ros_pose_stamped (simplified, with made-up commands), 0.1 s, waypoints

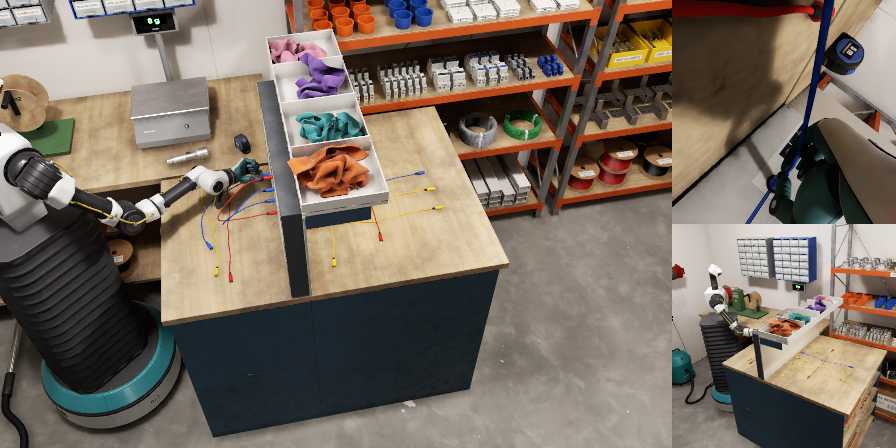R 688 -386 71, 71 -67 -20, 62 74 -25, 0, tips 18 36 104, 19 57 106, 6 44 68, -10 41 61, -22 40 55. Base. Camera -474 -1733 1691, 51 44 -73, 63 -78 -3
pose: {position: {x: 0.6877, y: -0.3862, z: 0.0707}, orientation: {x: 0.189, y: 0.752, z: -0.306, w: 0.552}}
gripper: {position: 0.0000}
thumb: {thumb_x: 0.0179, thumb_y: 0.0360, thumb_z: 0.1040}
index: {index_x: 0.0195, index_y: 0.0565, index_z: 0.1061}
middle: {middle_x: 0.0065, middle_y: 0.0439, middle_z: 0.0679}
ring: {ring_x: -0.0099, ring_y: 0.0411, ring_z: 0.0611}
little: {little_x: -0.0216, little_y: 0.0405, little_z: 0.0546}
base: {forward: 0.0000, left: 0.0000, turn_left: 0.000}

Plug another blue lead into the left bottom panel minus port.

pose: {position: {x: 0.6632, y: -0.3727, z: 0.0947}, orientation: {x: 0.226, y: 0.772, z: -0.297, w: 0.514}}
gripper: {position: 0.0103}
thumb: {thumb_x: 0.0175, thumb_y: 0.0295, thumb_z: 0.1064}
index: {index_x: 0.0175, index_y: 0.0657, index_z: 0.1076}
middle: {middle_x: 0.0065, middle_y: 0.0429, middle_z: 0.0732}
ring: {ring_x: -0.0100, ring_y: 0.0410, ring_z: 0.0645}
little: {little_x: -0.0216, little_y: 0.0402, little_z: 0.0579}
base: {forward: -0.0002, left: 0.0009, turn_left: 0.000}
